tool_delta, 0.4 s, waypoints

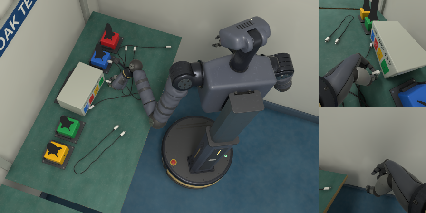R 410 1492 1082, -60 77 24, 37 1 93, 23, tips 15 21 125, 15 73 125, 6 44 74, -10 40 66, -21 40 59. L -203 1578 840, -52 75 41, 36 -25 90, 0, tips 18 -37 124, 16 -57 125, 7 -45 62, -10 -43 56, -22 -42 51. Base. Camera 1635, 5 91 40, 100 -5 0

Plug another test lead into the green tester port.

R500500500t500500500i500500500m500500500r500500500l500500500 L506498512507502492500t499487496i503515494m500500500r500499499l501501500 B500500500
